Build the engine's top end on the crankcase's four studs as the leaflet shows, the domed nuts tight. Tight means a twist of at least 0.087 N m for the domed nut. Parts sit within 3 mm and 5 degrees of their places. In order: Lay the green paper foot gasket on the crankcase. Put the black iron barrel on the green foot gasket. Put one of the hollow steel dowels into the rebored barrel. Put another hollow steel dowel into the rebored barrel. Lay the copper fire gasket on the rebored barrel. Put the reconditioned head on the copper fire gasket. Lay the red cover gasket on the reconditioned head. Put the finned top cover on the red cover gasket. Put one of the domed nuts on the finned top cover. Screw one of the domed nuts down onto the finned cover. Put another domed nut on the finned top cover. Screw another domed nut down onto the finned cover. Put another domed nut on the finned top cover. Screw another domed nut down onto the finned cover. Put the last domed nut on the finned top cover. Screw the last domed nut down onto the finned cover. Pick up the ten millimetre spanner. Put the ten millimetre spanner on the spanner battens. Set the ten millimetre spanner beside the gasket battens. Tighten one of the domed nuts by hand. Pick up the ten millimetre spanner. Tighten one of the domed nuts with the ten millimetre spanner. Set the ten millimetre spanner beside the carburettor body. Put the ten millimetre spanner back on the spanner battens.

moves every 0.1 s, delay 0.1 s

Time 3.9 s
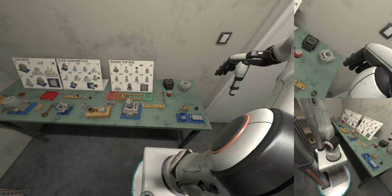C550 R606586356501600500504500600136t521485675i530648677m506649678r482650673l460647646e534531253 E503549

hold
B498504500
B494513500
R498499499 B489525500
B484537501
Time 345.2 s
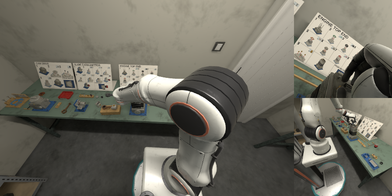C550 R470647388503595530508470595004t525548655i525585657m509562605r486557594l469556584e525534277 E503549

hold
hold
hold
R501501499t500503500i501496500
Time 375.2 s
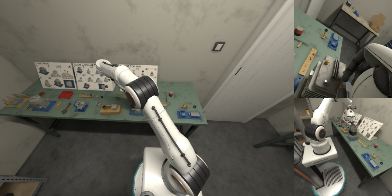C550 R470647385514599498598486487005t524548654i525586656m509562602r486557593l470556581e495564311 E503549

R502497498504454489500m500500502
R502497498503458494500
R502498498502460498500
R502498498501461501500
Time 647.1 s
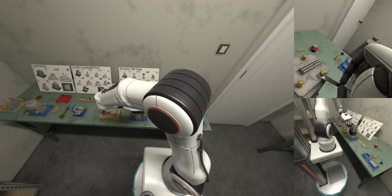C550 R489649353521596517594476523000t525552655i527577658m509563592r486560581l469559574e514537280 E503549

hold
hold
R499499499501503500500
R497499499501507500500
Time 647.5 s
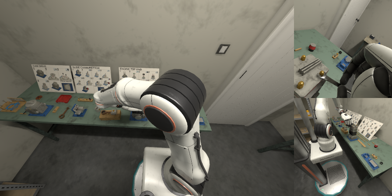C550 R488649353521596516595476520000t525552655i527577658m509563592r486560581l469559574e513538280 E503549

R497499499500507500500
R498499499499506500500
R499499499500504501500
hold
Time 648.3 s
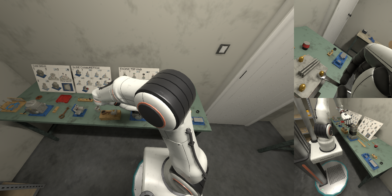C550 R486649353523596514597476510000t525552655i527577658m509563592r486560581l469559574e510540283 E503549

R498499499500506500500
R497500500500507500500
R497500500500506500500
R499499500500504500500
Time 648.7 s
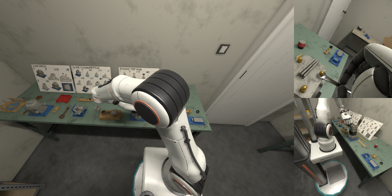C550 R485649353524596512597476502000t525552655i527577658m509563592r486560581l469559574e508541285 E503549

hold
R501499499
hold
hold
R499499500501503500500
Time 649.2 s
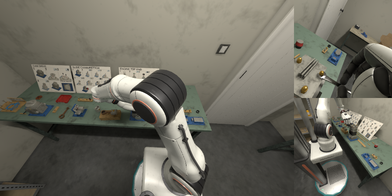C550 R485649353524596512597476500000t525552655i527577658m509563592r486560581l469559574e507542286 E503549

R498499500501506500500
R497499500500507500500
R497500500500506501500
R498500500500504501500
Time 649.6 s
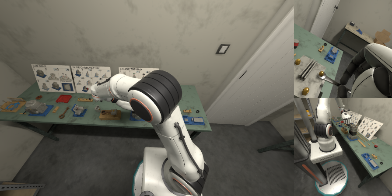C550 R484649353525596510597476492000t525552655i527577658m509563592r486560581l469559574e505543288 E503549

hold
hold
hold
R500499500500503500500
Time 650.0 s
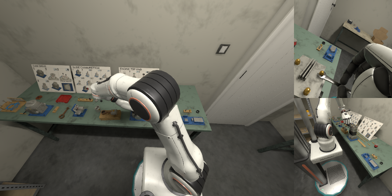C550 R483649353525596510597476489000t525552655i527577658m509563592r486560581l469559574e504544289 E503549

R498499500500506500500
R497499500500507500500
R497499500500506500500
hold
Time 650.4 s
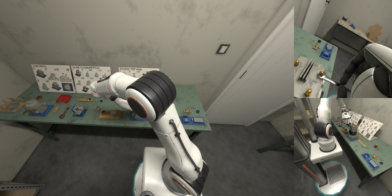C550 R482649353526596507595476481000t525552655i527577658m509563592r486560581l469559574e503546291 E503549

R500499500500501500500
hold
R501499499
hold
R499499500500503500500
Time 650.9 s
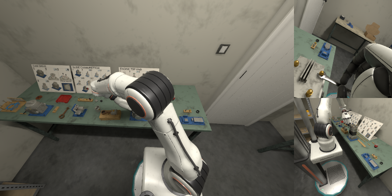C550 R482649353526596507595476480000t525552655i527577658m509563592r486560581l469559574e502547292 E503549

R497499501500506500500
R497500501500507500500
R498500500500506500500
R499499500500504500500
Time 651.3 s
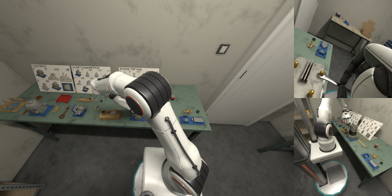C550 R481649354527596505593476473000t525552655i527577658m509563592r486560581l469559574e501548295 E503549

hold
hold
hold
R499499500500503501500
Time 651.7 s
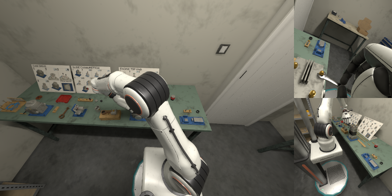C550 R480649354527596504592476470000t525552655i527577658m509563592r486560581l469559574e500549296 E503549

R498499501500506501500
R497499501500507500500
R497499501501506500500
R499500500
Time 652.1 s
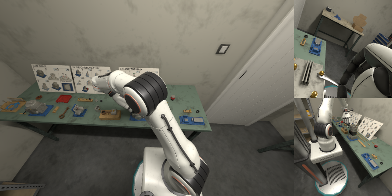C550 R479649354527596502589476462000t525552655i527577658m509563592r486560581l469559574e499551298 E503549

R501499499500501500500
R501499499
hold
R500499499500501500500
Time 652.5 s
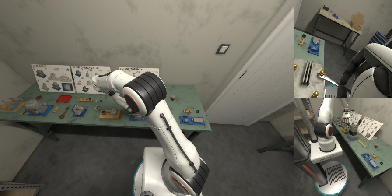C550 R479649354527596501589476460000t525552655i527577658m509563592r486560581l469559574e499552299 E503549

R499499500500503500500
R498500501500506500500
R498500501500507500500
R498499501500506500500
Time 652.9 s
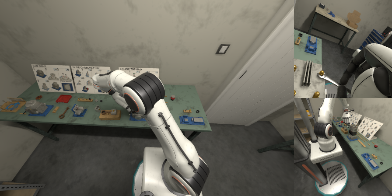C550 R478649355527596500586476455000t525553655i527577658m509563592r486560581l469559574e498553300 E503549

hold
hold
hold
R499499500500504501500
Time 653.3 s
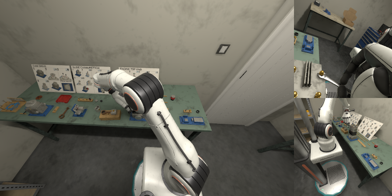C550 R477649355527596498584476452000t525553655i527577658m509563592r486560581l469559574e498555302 E503549

R498499501500507500500
R497500502500507500500
R498500502501506500500
hold
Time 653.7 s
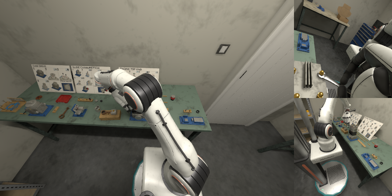C550 R476649356527596496580476445000t525553655i527577658m509563592r486560581l469559574e497557304 E503549

R500498500500501500500
hold
hold
R500500500500503500500
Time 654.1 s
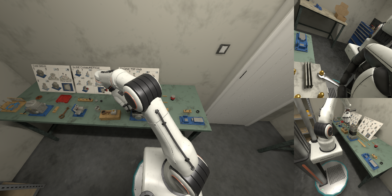C550 R476649356527596496578476443000t525553655i527577658m509563592r486560581l469559574e497558305 E503549

R498499501500506500500
R498499502500507501500
R498499502500507501500
hold
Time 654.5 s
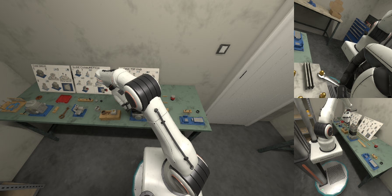C550 R475649357526596493574476437000t525553655i527577658m509563592r486560581l469559574e497559307 E503549

hold
hold
R500499500501502500500
R500499500500503500500
R499500500500503500500
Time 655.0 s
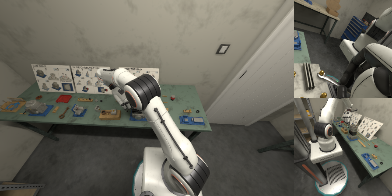C550 R474649357525596493571476434000t525553655i527577658m509563592r486560581l469559574e497560309 E503549

R499500501500503500500
R500499500
hold
hold
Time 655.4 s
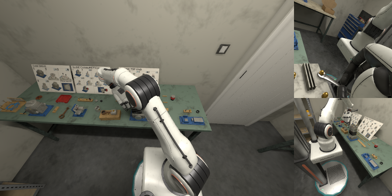C550 R474649358525596491568476431000t525553655i527577658m509563592r486560581l469559574e497562310 E503549

R501499497500497500500
R501498495500494500500
R499498493501494500500
R496497492501494500500
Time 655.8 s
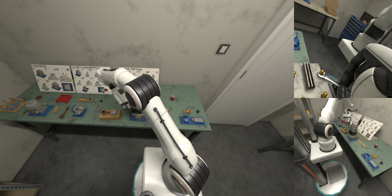C550 R474649357526596492571476434000t525553655i527577658m509563592r486560581l469559574e497561308 E503549

R500497490500489500500
R506497488500483500500
R512497487500477500500
R516497487500473500500
